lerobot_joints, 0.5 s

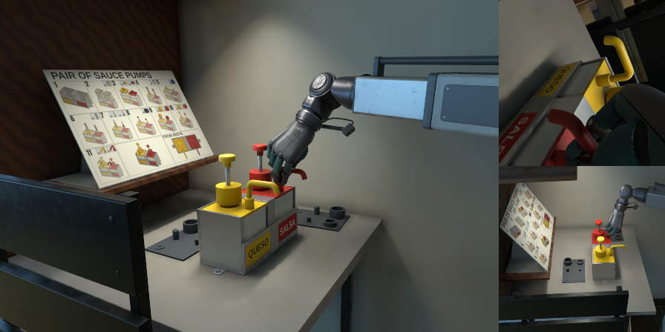R joints 29 93 140 35 -81 -119, 682 -235 157, 40 -23 -88, 21 96 -15, 1, tips 14 37 122, 22 49 119, 6 57 123, -7 29 64, -17 31 57. Torso joints 705. Base. Camera 386 603 388, 40 -89 -22, -91 -41 -3
{"j1.pos": 28.9, "j2.pos": 92.9, "j3.pos": 139.9, "j4.pos": 34.9, "j5.pos": -80.6, "j6.pos": -119.1, "grip.pos": 1, "thumb_x.pos": 14.1, "thumb_y.pos": 36.9, "thumb_z.pos": 121.7, "index_x.pos": 22.2, "index_y.pos": 48.9, "index_z.pos": 119.3, "middle_x.pos": 6.2, "middle_y.pos": 57.1, "middle_z.pos": 122.6, "ring_x.pos": -7.4, "ring_y.pos": 29.0, "ring_z.pos": 64.0, "little_x.pos": -16.7, "little_y.pos": 30.8, "little_z.pos": 56.6, "t1.pos": 705.2, "forward.pos": 0.0, "left.pos": 0.0, "turn_left.pos": 0.0}

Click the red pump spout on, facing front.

{"j1.pos": 28.9, "j2.pos": 92.2, "j3.pos": 144.0, "j4.pos": 35.2, "j5.pos": -81.0, "j6.pos": -121.0, "grip.pos": 0, "thumb_x.pos": 16.8, "thumb_y.pos": 51.1, "thumb_z.pos": 116.5, "index_x.pos": 21.8, "index_y.pos": 47.8, "index_z.pos": 119.4, "middle_x.pos": 5.4, "middle_y.pos": 47.9, "middle_z.pos": 118.8, "ring_x.pos": -7.7, "ring_y.pos": 29.3, "ring_z.pos": 62.3, "little_x.pos": -16.0, "little_y.pos": 30.8, "little_z.pos": 57.3, "t1.pos": 704.6, "forward.pos": 0.1, "left.pos": 0.0, "turn_left.pos": 0.0}
